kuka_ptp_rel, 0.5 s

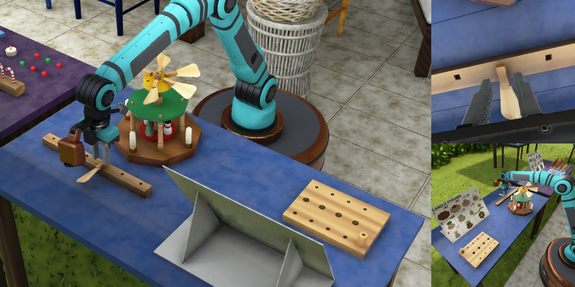R joints 2 28 75 0 77 -1, 926 -31 63, 0 0 -100, 2 100 0, 30. Camera 1942 958 1230, -67 -40 -62, -54 84 5

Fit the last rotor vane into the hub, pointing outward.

PTP_REL {A1 0.01, A2 0.23, A3 0.86, A4 0.00, A5 -1.00, A6 0.00}
GRIP(0.0)
